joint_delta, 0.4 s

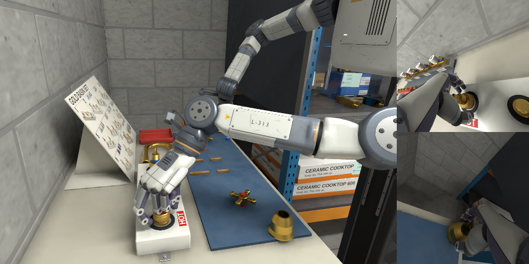R joints 49 71 -95 105 43 -86 156, 343 -484 37, 0 0 -100, -26 -97 0, 40, tips 15 18 124, 24 73 125, 7 73 125, -10 43 56, -22 42 51. L joints 38 9 -42 69 -3 -76 66, 659 131 68, 0 0 -100, -88 -48 0, 54, tips 15 -11 124, 24 -81 125, 6 -79 125, -10 -40 65, -22 -39 59. Torso joints 900. Base. Camera 680 586 416, -20 -92 -35, -98 21 2

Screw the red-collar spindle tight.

R500500500501500499501485t502522495i499489498m500489497r500500500l501500500 L524437518423431409653485t500492500i500509500m501507500r500500501l500500500 B500500500
